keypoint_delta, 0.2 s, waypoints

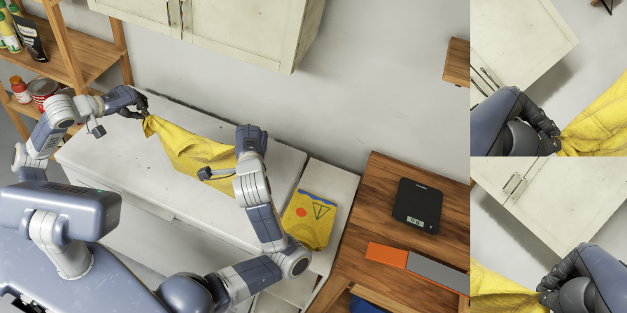R 58 722 633, 2 82 58, 1 -58 82, 0, tips 13 42 124, 22 51 126, 2 49 125, -13 47 121, -27 49 109. L -228 769 781, 41 85 35, -64 53 -56, 0, tips 15 -37 126, 21 -52 126, 5 -52 125, -13 -47 122, -28 -49 109. Base. Camera 1211, 4 77 63, 100 -5 0

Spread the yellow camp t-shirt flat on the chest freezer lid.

R503501508498502496498502496t506532484i497480490m503490495r500501501l500500500 L503501505498502498498502498t504464483i498520491m500508496r500499500l500499500 B457500500
